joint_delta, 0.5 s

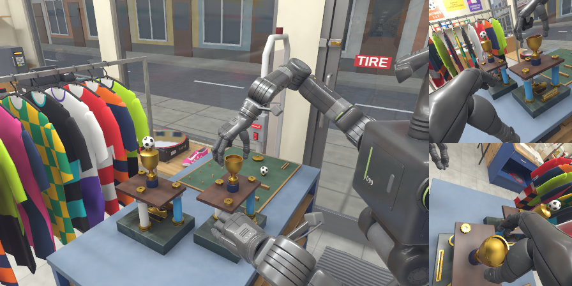R joints 131 39 -113 105 96 -58 44, 481 -107 1201, 0 -1 -100, 92 40 0, 72, tips 15 1 124, 24 88 126, 6 88 125, -10 40 66, -22 39 59. L joints 53 51 -32 97 109 -67 -12, 476 175 1137, -10 -56 -82, -64 67 -38, 96, tips 15 12 123, 21 -106 124, 4 -106 125, -13 -107 122, -28 -104 102. Torso joints 355. Base. Camera 563 691 1606, -3 -91 -40, -100 3 0

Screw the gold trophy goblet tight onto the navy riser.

R501502501502502498500496t500504501i500500500m500500500r500500499l500500500 B500500500
